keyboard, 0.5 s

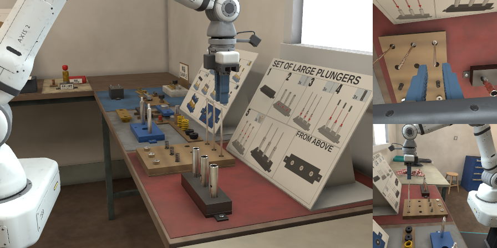R 88 216 1058, 0 100 0, 30 0 -96, 20. Camera 392, 0 26 97, 100 2 0

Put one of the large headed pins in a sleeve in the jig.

> f42
